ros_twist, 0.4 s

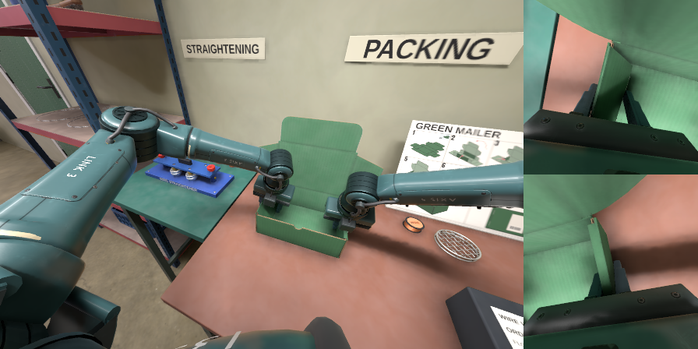R 503 -97 20, 33 -3 -94, -5 -100 2, 13. L 511 123 30, 26 15 -95, -1 -99 -16, 48. Base. Camera 109 26 453, 78 24 -58, 30 -95 0

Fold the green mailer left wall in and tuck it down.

right_twist: {linear: {x: 0.000, y: 0.000, z: 0.000}, angular: {x: 0.00, y: 0.00, z: 0.00}}
right_gripper: {position: 0.013}
left_twist: {linear: {x: 0.004, y: 0.003, z: -0.006}, angular: {x: 0.01, y: -0.01, z: 0.00}}
left_gripper: {position: 0.047}
cmd_vel: {linear: {x: 0.000, y: 0.000}, angular: {z: 0.000}}
